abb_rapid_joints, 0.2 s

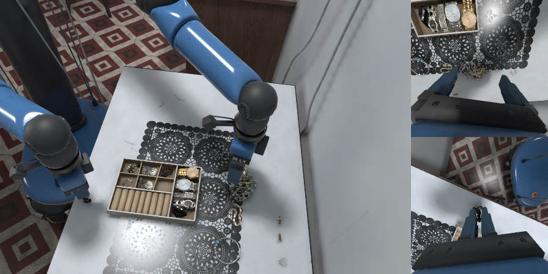R joints -13 17 90 0 -107 -67, 525 -113 48, 0 0 -100, -99 17 0, 14. L joints 1 56 30 0 -86 29, 714 224 87, 0 1 -100, -49 87 1, 94. Torso joints 602. Camera 944 -126 745, -42 41 -81, 63 77 6
T_ROB_R: MoveAbsJ [-13.0,17.1,90.5,0.0,-107.4,-67.1], vmax, fine, tool0;
T_ROB_R: g_MoveTo 13.6;
T_ROB_L: MoveAbsJ [0.6,55.7,29.8,-0.3,-85.6,28.6], vmax, fine, tool0;
T_ROB_L: g_MoveTo 94.0;
Set_torso [602.3];

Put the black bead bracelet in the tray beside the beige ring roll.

T_ROB_R: MoveAbsJ [-16.2,21.7,86.5,0.0,-108.0,-64.4], vmax, fine, tool0;
T_ROB_R: g_MoveTo 8.9;
T_ROB_L: MoveAbsJ [0.7,56.0,29.1,-0.3,-85.2,28.6], vmax, fine, tool0;
